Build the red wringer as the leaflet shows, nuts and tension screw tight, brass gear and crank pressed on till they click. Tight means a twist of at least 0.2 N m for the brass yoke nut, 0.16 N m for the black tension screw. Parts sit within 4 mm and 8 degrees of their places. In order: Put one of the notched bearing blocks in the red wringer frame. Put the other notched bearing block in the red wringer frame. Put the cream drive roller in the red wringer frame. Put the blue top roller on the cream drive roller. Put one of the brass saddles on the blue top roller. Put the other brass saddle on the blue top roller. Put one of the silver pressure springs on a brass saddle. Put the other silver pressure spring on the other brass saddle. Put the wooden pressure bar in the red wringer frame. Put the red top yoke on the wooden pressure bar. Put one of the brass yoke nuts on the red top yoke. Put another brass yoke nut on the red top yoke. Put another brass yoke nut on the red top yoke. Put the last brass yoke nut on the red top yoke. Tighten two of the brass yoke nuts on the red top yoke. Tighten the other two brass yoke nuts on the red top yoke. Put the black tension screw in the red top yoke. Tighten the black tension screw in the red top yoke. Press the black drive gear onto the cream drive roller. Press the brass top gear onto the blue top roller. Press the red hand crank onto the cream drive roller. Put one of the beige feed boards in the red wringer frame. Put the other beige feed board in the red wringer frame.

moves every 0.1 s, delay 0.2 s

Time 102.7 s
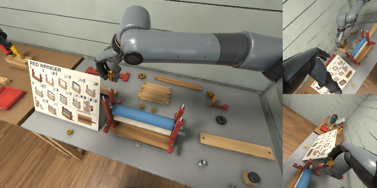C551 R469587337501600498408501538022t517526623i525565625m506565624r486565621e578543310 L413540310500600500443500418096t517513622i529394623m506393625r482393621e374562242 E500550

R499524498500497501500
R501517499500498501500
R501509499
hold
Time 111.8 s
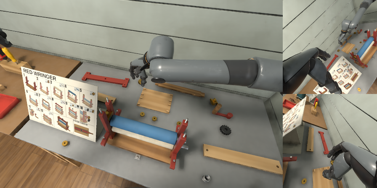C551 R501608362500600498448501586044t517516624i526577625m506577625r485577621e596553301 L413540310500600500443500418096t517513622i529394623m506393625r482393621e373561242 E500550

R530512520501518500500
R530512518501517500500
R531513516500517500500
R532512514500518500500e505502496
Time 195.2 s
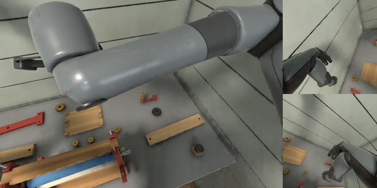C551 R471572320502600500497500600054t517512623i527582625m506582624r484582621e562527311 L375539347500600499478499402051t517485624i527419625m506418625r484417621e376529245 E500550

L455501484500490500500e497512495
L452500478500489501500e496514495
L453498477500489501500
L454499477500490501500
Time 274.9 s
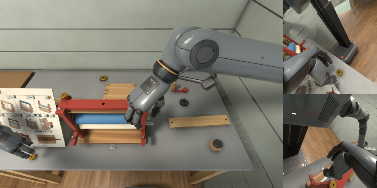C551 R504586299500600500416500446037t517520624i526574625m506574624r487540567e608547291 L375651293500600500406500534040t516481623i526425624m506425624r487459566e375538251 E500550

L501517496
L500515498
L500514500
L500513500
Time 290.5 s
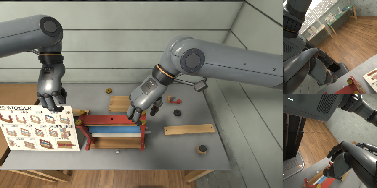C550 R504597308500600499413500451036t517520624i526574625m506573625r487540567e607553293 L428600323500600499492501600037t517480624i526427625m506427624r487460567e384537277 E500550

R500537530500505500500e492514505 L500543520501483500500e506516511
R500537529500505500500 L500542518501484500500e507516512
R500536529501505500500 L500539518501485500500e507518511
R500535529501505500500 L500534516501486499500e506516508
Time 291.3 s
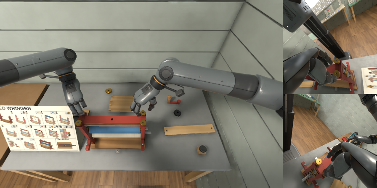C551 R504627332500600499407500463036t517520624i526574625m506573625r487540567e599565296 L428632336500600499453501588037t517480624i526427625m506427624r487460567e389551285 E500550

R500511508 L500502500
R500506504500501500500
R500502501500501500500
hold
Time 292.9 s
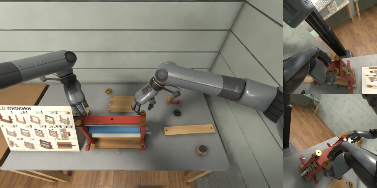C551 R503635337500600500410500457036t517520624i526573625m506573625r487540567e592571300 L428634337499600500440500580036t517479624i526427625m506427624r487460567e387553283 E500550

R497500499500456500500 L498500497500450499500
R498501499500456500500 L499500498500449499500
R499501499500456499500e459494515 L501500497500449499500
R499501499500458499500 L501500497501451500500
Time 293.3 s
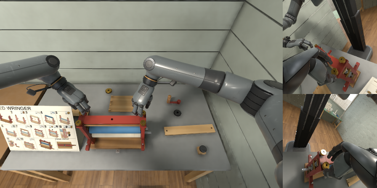C551 R503635337499600500450499413035t517521624i526573625m506573625r487540567e577571307 L428634336499600499403500523035t517479624i526427625m506427624r487460567e380546269 E500550

R500500500500469499500 L501500498501459500500
R500500500500482499500 L501500499501467499500
R501501501501487500500 L501500500501472499500
R501502501501490500500 L502500500501474499500
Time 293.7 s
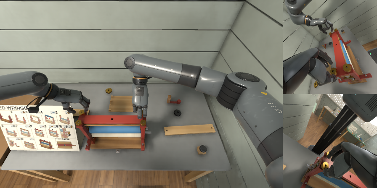C551 R502635337500600499499499400035t517521624i526573625m506573625r487540567e566569310 L428635336499600499407499463035t517479624i526427625m506427624r487460567e377540260 E500550

R500503500500495500500 L502500500501476499500
R500504500 L502500499500478500500
R500505500 L502500498500479500500
R500505500 L502501498500478499500
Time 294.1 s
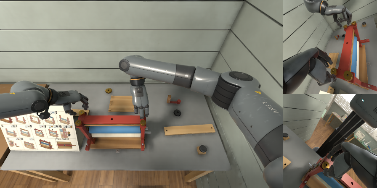C551 R502636337499600499513499401035t517521624i526573625m506573625r487540567e563569310 L428635336500600499433499426035t517479624i526427625m506427624r487460567e375538253 E500550

R500506499 L502501499500473499500e497515491
R500507499 L501500501501466500500
R500507500t500504500i500497500m500496500 L500500501501463500500
Rt500510500i499492500m500490500 L501499502501467500500
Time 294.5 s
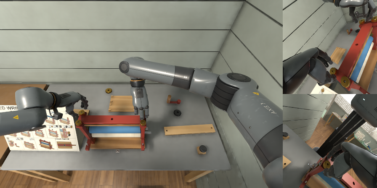C551 R502638337500600499513499401035t517521624i526573625m506573625r487540567e563570310 L429635336500600499460499408035t517479624i526427625m506427624r487460567e374541250 E500550

R500504501t500502499i500499500m500498499 L501501501501474500500
Rt500508498i500497499m500495498r500500498 L500506501500486500500
R500502501501503499500t501516495i500495498m500495497r500500497 L500511501
R501501499501512499500t502526492i499487497m500489496e509498499 L500511500
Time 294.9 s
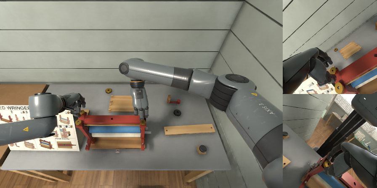C550 R502639337500600499513499401025t517526624i525567625m506567625r487540567e562571310 L429635336500600500508500400035t517479624i526427625m506427624r487460567e374548252 E500550

R501499498500523500500r500500497 L500509499t500496500i500503500m500503500
R501499497500536501500t504522493m500493498r500500497 Lt500491500i499509500m500508500
R501500496500546501500i499489497e540506490 L501501498t500497499i500503500m500503500
R500500496500550500500t505522492i499490497r500500497e545503486 Lt501492498i500504499m500503499r500500499
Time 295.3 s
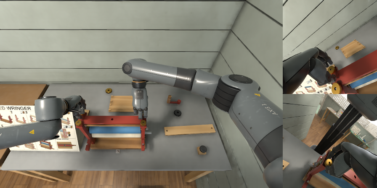C551 R502640337501600500488500401016t515531622i525565624m506562622r487540563e569572308 L429640336500600499511499401032t517477624i526429625m506429624r487460567e375553252 E500550

R500500497500551500500t505523492r500500497 L500500499500502500500t501484496i499507498m500507498r500500497
R499500497500551501500 L500499499500511500500t502476492i499512497m500511496
R499500496500550501500r500501497 L500499498500521500500t502479493m500511496r500500497
R499500497500547501500e535496479 L500499499500531500500t501487496i500506498m500508497r500500497
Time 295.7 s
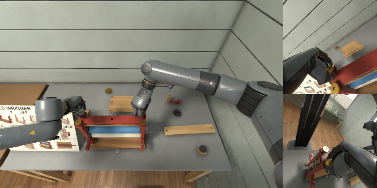C551 R502640337501600500430501429016t515531623i525564624m506562622r487540560e583572303 L428640336500600500510500400020t517469622i525434624m506433624r487460566e374552252 E500550

R499500497500544501500 L500499499500538500500t501486495i499507498m500509497r500500497
R498500497500537501500e521506481 L500499499500534500500t502483494i499509498m500510497r500500497
R497500497500528502500t506523492r500501499e512517482 L501499499501526499500t502480493m500512496r500500497
R497499497500523502500 L501499500501522499500i499510497
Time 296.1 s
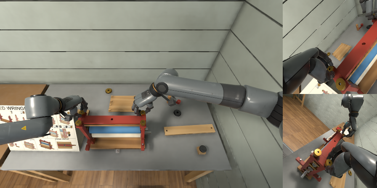C551 R502640337502600500400502493016t515531623i525564624m506562623r487541557e598572295 L428640336499600499466499406017t517467622i525436624m506433624r487460562e374546251 E500550

R497499497500521501500 L500499500500521500500t503479492i499509497r500499498
R496499497500521501500 L500499500500521501500r500499498
R496499497500522501500 L500499500500521501500
R496499497501523500500 L500499500500522501500
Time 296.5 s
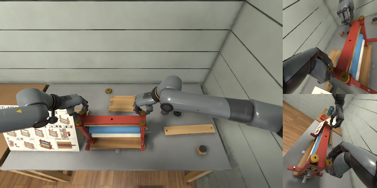C551 R502640337501600499405501531016t515531623i525564624m506562623r486542556e602578288 L428640336500600500435500424016t517468623i525437624m506434624r487460559e375541254 E500550

R496499497501524500500 L501499500499523500500m500510496r500499499e504502515
R496499498500524501500t507523491r500501500 L501499500499524500500
R495500498500531501500 L501499499499531500500
R495500498500543500500 L501499499499542500500
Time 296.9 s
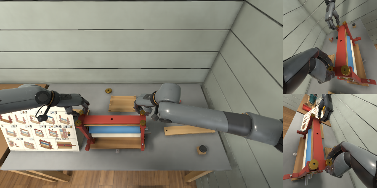C551 R502640337501600500424501565016t515531623i525564624m506562623r486542556e601588282 L428640336500600500412500453016t518468623i525437624m506435624r487458557e377541261 E500550

R495500498500549500500 L502500499499548500500
R495499499501551500500e458532496 L502500499499550500500e514518533
R496499500501551500500e452527500 L502499498499550500500
R496499500501550500500e447524501 L502500498499550501500
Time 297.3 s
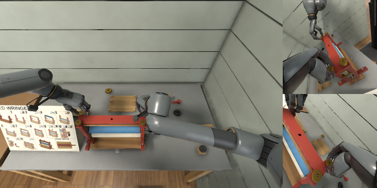C551 R502640337500600499479501598016t515531623i525565624m506562623r486543556e588603278 L427640336500600501401500514016t518469623i525437624m506435624r487458557e381548273 E500550

R496499500501543500500e452517501 L503500498499550501500
R497499500501533500500e462510501 L503500498498550501500t501477491i500507497m500508496r500499500
R497499500500520500500 L503500497498550501500
Rt507522492i499489497m500493497 L502499497499549502500
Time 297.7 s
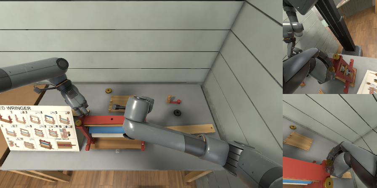C551 R502640337500600500546500589016t515532622i525565624m506563623r486543556e570611277 L427640337501600501437499578016t519469623i525438624m506436624r487458557e389554285 E500550

L502499497499542502500e513502514
L502499496499532501500
L502499496499519501500
L502499496499508501500t499477492i500507498m500507497
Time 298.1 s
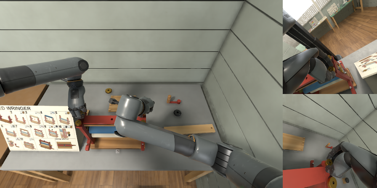C551 R502640337500600499556501583016t516532622i525566624m506563623r486543556e567611277 L427640337500600501493499600016t519469623i525437623m506436623r486457557e394555290 E500550

hold
hold
hold
Le499509498
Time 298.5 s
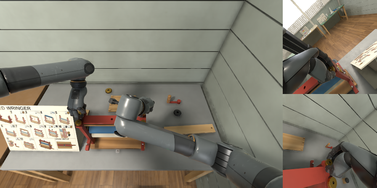C551 R502640337500600499556500583016t516532622i525566624m506563623r486543556e568611277 L427640337500600501510499600016t519469623i525437623m506436623r486457557e395555291 E500550

Le497518494
Lt498477491e497522492
Le498522492
Le499520493
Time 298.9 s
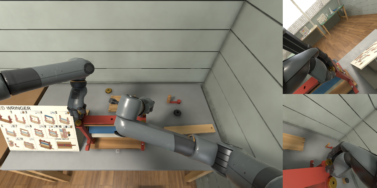C551 R502640337500600499556500583016t516532622i525566624m506563623r486543556e568611277 L427640337500600501510499600016t519469623i525437623m506436623r486457557e394561289 E500550

hold
hold
hold
Rt504511497i499494499m500496499 Lt499488496i500504499m500504498
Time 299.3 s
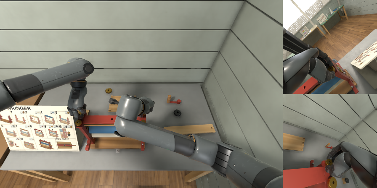C551 R502640337500600499556500583016t516532622i525566624m506563623r486543556e568611277 L427640337500600501510499600016t518469623i525437623m506436623r486457557e394566288 E500550

R498498501t500501500i500499500m500499500 Lt501500500i500501500m500501500
Rt500499500i500501500m500501500 Lt500501500i500499500m500499500
Rt500499500i500502500m500502500 L501499496t500501500i500498500m500498500
Rt501499500i500502500m500502500 Lt499500499i500497500m500497500
Rt501498500i500503500m500502500 Lt499500499i500497500m500496500
Rt501492500i501506500m500507500r500498504 Lt499505500i501494501m500494501r500501504
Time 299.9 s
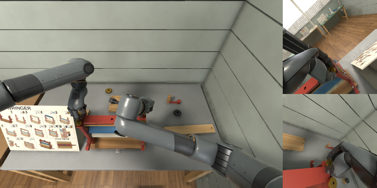C551 R502640337500600499556501583020t515530623i525567625m506565623r486543556e567611277 L428639337501600500510500599021t519473624i525435624m506435623r486457557e394566288 E500550

Rt501492500i500504500m500508500r500497506 Lt498506500r500501505
Rm500508501r500497506 Lt498506500i500496501m500496501r500501505
Rt500497501m500502501r500499506 Lt499502500i500498500m500496501r500501505
R501499501m500499501 L499499500m500496501r500501505e500495502
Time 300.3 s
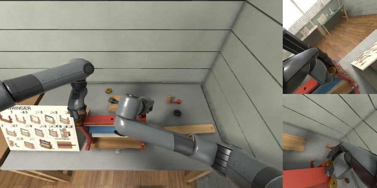C551 R502640337500600499555501583031t516524623i526572625m506571624r487541560e567611277 L428639336500600500510500599031t518477623i526430624m506431624r487458560e394566288 E500550

R502497502r500500503 L499497500i500499500m500496501r500501504e500491503
R502497502500495500500r500500502 L499496500500495500500e498493500
R501498500500484500500 L500498500500485500500m500499500e497496498
R500499499500471500500 L500499500500472500500m500501499
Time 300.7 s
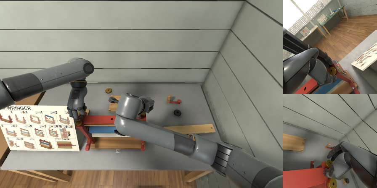C551 R502639338500600499555501584035t517521624i526573625m506573625r487540566e568611278 L428639336500600500509500600036t517479623i526428624m506426625r487459566e394563288 E500550

R500500499500459500500 L500499499500460500500
R500500499500452501500e550478500 L500500498500453499500m500501500
R500499498500450501500 L499500499500451499500
R500499498500449501500 L499499499500451499500
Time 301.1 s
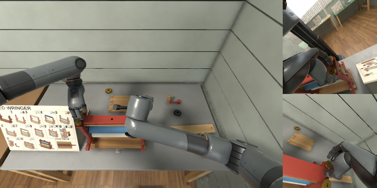C551 R502639338501600499517500598035t517521624i526573625m506573625r487540567e580607278 L428638336499600500470500596036t517479623i526428625m506427624r487459566e391563285 E500550

R500500499499449501500 L500499499500451499500
R500499499499449501500e528459514 L500500499501451500500
R501499500499449501500 L500500499501451500500
R502499501499451501500 L500499499501453499500
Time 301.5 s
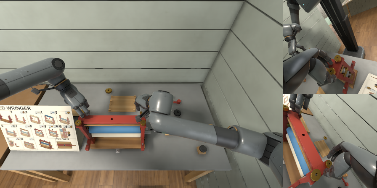C551 R502639337501600499436501577035t517521624i526573625m506573625r487540567e601590282 L428638336499600499409500541036t517479623i526428625m506427625r487459566e380558270 E500550

R501499501499453501500 L500499499501455499500
R500499501499457501500 L501500500501458499500
R499498500499464501500 L501500500501464499500
R499498500499469501500 L501500499501470499500
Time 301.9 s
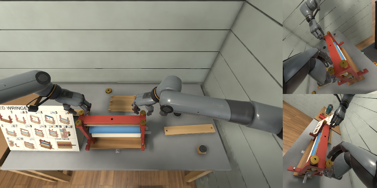C551 R502639337502600500402502522035t517521624i526573625m506573625r487540567e602576290 L428638336499600499402499480036t517479623i526428625m506427625r487459566e376551260 E500550

R500499500499470501500 L501500499501473499500
R500500499499471500500 L502500499500473500500
R499500500499473500500 L503500499500474500500e497508486
R499500500499473500500 L504500498501475499500e497517484
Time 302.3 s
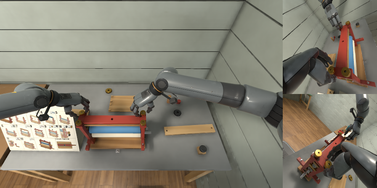C551 R502639337500600500404500471035t517521624i526573625m506573625r487540567e595573297 L428638336500600499423499436036t517479623i526428625m506427625r487459566e374545253 E500550

R500500500500471500500 L502501498501473500500e497521485
R500499500500464500500 L501501500500466500500
R500500501500458499500 L501500501501459500500
R500500501500453499500 L500499502501463500500
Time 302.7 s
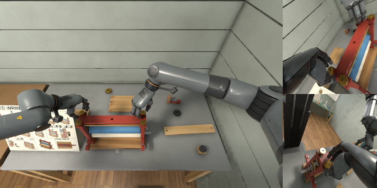C551 R502639337499600500425499434035t517521624i526573625m506573625r487540567e586573302 L429639335499600499455499411036t517479623i526428625m506427625r487459566e373550247 E500550

R500500501500452499500 L500500501501472500500
R499500501500460499500 L501503500500484500500
R499500500500470499500e476493506 L501505499t500498500i500502500m500503500
R500502500501483500500 L501504500t500493500i499508500m500508500
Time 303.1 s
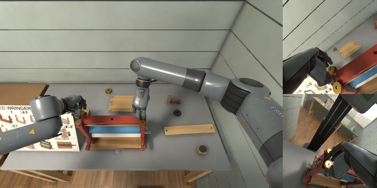C551 R502639337499600499492499400035t517521624i526573625m506573625r487540567e565572309 L429639336500600500510500400036t517479623i526428625m506427625r487459566e375565245 E500550

R501504500 Lt500494500i499506500m500506500
R501504500 Lt501494499i500503499m500503499
R502504500500500499500 L501500499t501488497i500505498m500505497r500500497
Rt500503500i500498500m500498500 Lt502480494i499509497m500509496
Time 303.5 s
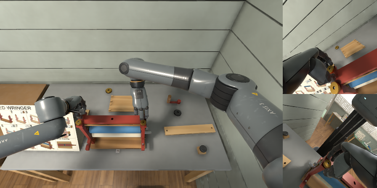C551 R502639337499600499513500401035t517521624i526573625m506572624r487540567e562570310 L429640336500600500512500401026t517474623i525432625m506432625r487459566e375566245 E500550

Rt500509500i499493500m500493500 Lt502481493i499510497m500510495r500500497
Rt500506500i499494500m500495500 Lt502482494i499512497m500512496r500500497
Rt501507498i500497499m500497499r500500499 Li499512497m500513496r500500497
Rt502515496i500494498m500494498r500500497
